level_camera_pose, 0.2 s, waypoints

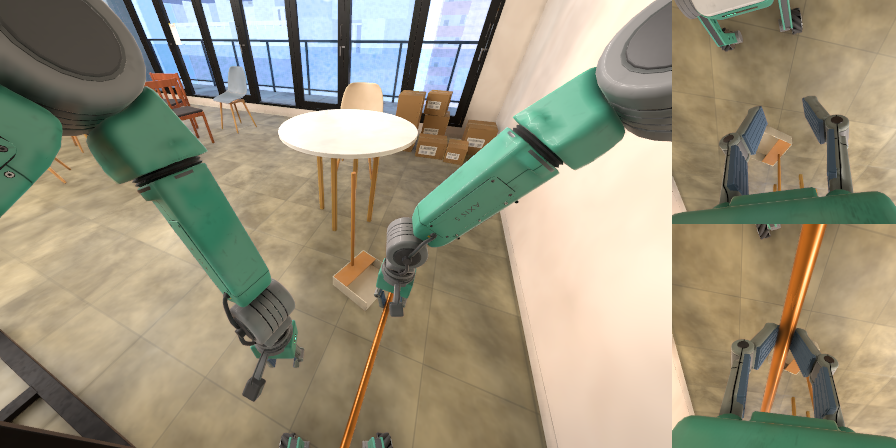R 130 517 298, 0 100 0, -91 0 42, 14. L -114 543 180, 0 100 0, -100 0 0, 40. Base. Head 0 40. Camera 1331, 0 65 76, 100 0 0
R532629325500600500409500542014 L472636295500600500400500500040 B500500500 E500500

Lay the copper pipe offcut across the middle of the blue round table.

R532629325500600500409500542000 L471636295500600500400500500040 B559497544
